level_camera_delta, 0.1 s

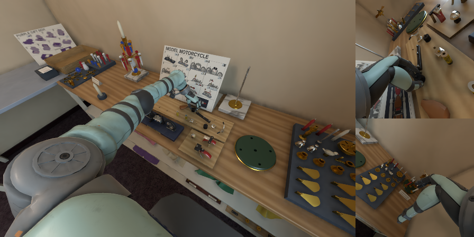R 556 216 -59, -1 100 0, 54 0 84, 81, tips 13 -10 103, 18 89 104, 3 90 105. L 54 557 539, 1 100 0, -93 1 37, 17, tips 13 -25 104, 20 -55 106, 5 -54 105. Base. Head 33 44. Camera 1364, -5 77 64, 100 7 0

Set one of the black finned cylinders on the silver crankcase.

R500500500 L496484499500500500485t500497499i500503499m500501500 B500500500 E499500
